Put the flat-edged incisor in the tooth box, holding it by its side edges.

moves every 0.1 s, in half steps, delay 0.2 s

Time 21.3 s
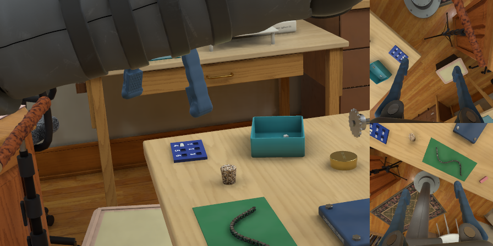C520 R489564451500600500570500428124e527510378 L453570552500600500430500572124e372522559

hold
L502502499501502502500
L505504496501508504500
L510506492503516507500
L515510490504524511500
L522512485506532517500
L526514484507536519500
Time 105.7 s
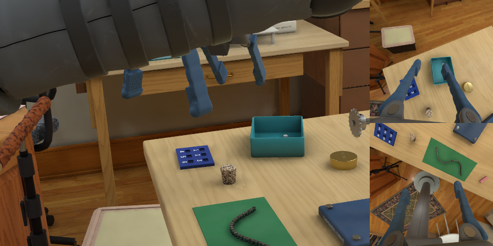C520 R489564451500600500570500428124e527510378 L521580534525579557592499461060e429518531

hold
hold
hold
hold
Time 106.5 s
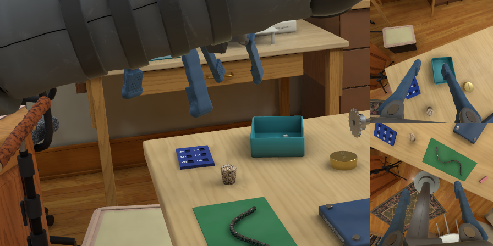C520 R489564451500600500570500428124e527510378 L521580534524579557592500461060e429518531

done
